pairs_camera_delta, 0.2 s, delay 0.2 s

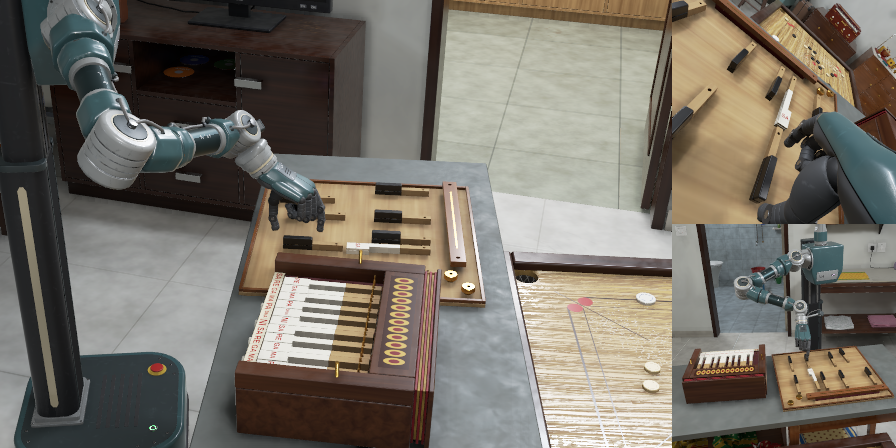R -75 2 1837, 3 88 47, 99 3 -12, 49, tips 15 3 124, 15 91 125, 6 44 75, -10 40 66, -21 39 59. Base. Camera 960, 2 -87 -49

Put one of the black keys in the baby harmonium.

position x=+0 y=+12 z=+6 rotation rx=+0.6 ry=+0.4 rz=+0.2 grip=-1 thumb thumb_x=+0 thumb_y=+0 thumb_z=+0 index index_x=+1 index_y=+0 index_z=+1 middle middle_x=+0 middle_y=+0 middle_z=+0 ring ring_x=+0 ring_y=+1 ring_z=+0 little little_x=+0 little_y=+0 little_z=+0 | base forward=+0 left=+0 turn_left=+0.0
